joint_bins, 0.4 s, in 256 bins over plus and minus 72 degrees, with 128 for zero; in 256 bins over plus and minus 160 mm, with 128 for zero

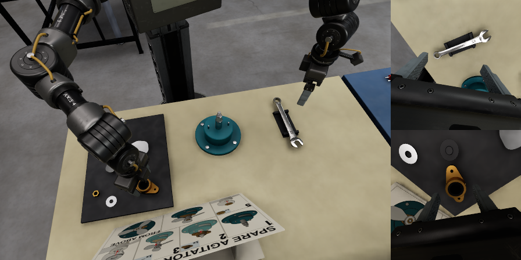R joints 85 36 -96 64 -81 0 73, 610 -373 58, 0 0 -100, -71 70 0, 68. L joints 118 15 -139 84 -52 30 -164, 606 226 178, 0 0 -100, 62 -78 0, 110. Torso joints 755. Camera 908 -285 732, -50 19 -85, 43 90 -5

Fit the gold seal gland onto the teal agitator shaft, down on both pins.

128 126 117 126 138 133 128 158 128 128 128 128 128 128 128 255 128
